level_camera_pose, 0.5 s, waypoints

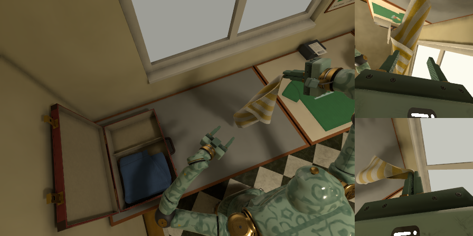R 366 536 403, -45 61 65, -22 -78 59, 3. L 169 784 262, 67 29 69, -71 -1 70, 70. Base. Camera 1110, -7 91 41, 100 7 0
R592634351455561565478422559003 L542696315567529569429499570070 B500500500

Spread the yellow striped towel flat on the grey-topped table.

R592634351455561565478422559000 L544689329580533551448495585056
